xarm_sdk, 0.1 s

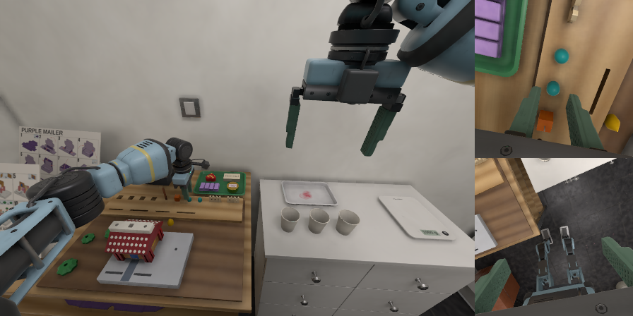R 426 -72 441, 0 0 -100, 0 -100 0, 110. L 615 328 67, 0 0 -100, -99 -15 0, 32. Base. Camera 142 19 579, 82 18 -54, 21 -98 0
right.set_servo_cartesian([425.6, -72.5, 441.5, -179.9, -0.1, -0.1])
right.set_gripper_position(850)
left.set_servo_cartesian([615.3, 327.7, 67.0, 179.9, -0.1, -81.1])
left.set_gripper_position(245)
base.move(0.0, 0.0, 0.0)

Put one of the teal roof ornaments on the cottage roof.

right.set_servo_cartesian([425.8, -72.6, 441.3, -179.9, 0.0, -0.1])
left.set_servo_cartesian([615.8, 327.8, 62.5, 179.8, -0.1, -81.2])
base.move(-0.1, 0.1, 0.0)
